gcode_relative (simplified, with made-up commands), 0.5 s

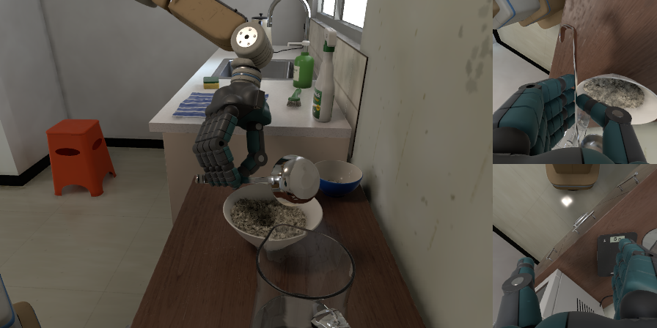R 629 28 1053, 0 0 -100, 0 100 0, 156, tips 0 -96 181, 43 93 184, 14 93 184, -14 93 184, -43 93 184. L 350 519 962, 31 -51 -80, 34 85 -41, 0, tips 0 16 179, 43 -8 182, 14 -8 182, -14 -8 182, -43 -8 182. Camera 799 159 1274, -66 60 -45, 67 74 1

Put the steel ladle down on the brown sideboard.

T1 G91 G1 X0.0 Y-0.1 Z0.0
T2 G91 G1 X7.1 Y-73.5 Z-14.9 A13.7 B3.9 C-13.5 S0.0
